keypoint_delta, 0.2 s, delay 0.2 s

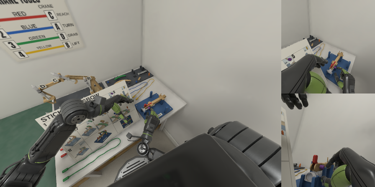R 60 558 325, 3 37 93, 50 -81 31, 13, tips 15 27 124, 15 67 126, 7 43 70, -10 41 64, -22 40 57. L -57 399 242, 67 74 -9, -12 -1 -99, 96, tips 15 12 123, 21 -106 124, 4 -106 125, -13 -107 122, -28 -104 102. Base. Head -24 49. Camera 624, 0 75 66, 100 0 0

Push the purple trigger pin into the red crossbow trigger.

R494507502502496502497503499t500500500i500499500m500500503r500500502l501500502 L500500500r500500500 B500500500
